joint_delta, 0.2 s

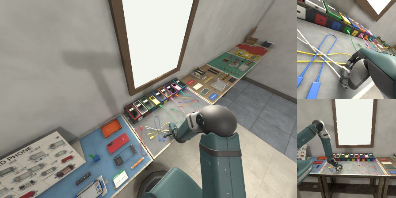R joints -52 49 125 -32 12, 333 388 4, -8 9 -99, 73 68 0, 6, tips 17 32 106, 18 62 108, 6 43 74. Torso joints 698. Base. Head 52 50. Camera -13 234 825, 40 51 -77, 79 -62 0

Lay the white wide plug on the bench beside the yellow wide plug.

R500515492493500501t500499501i500500500m500500500 B500500500
